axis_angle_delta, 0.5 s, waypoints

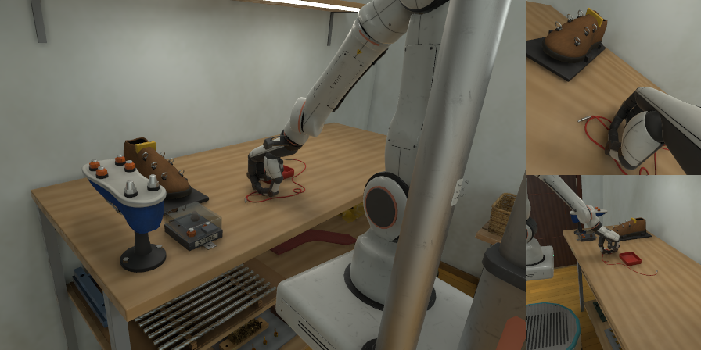R 516 -22 -1, 0 0 -100, 100 6 0, 0, tips 24 57 155, 27 74 157, 9 64 91, -14 60 82, -31 58 74. Base. Camera -251 546 445, 75 -55 -37, -58 -82 4

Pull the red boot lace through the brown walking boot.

position: 0.0 0.0 0.0; gripper: 0.0; thumb: 0.0 -0.1 -0.2; index: -0.1 0.4 0.0; middle: 0.0 -0.2 0.5; ring: 0.0 -0.2 0.4; little: 0.0 -0.1 0.2
